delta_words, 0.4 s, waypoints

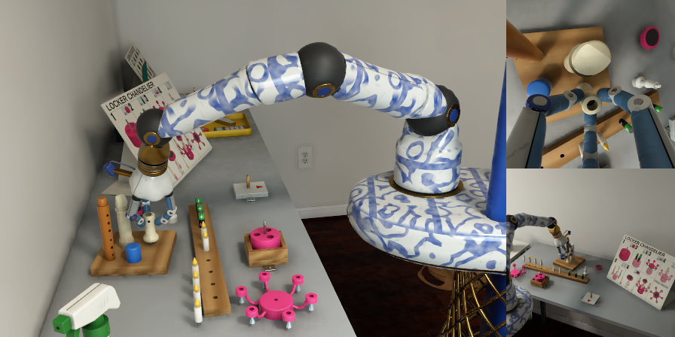R -248 533 1076, -21 92 33, 64 -13 76, 22, tips 0 -19 146, 17 9 146, -17 10 146. Camera 623, -1 37 93, 100 3 0

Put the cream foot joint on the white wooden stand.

R right 21 up 58 away 34 ccw 12 close 14t500507497i490494495m511494495
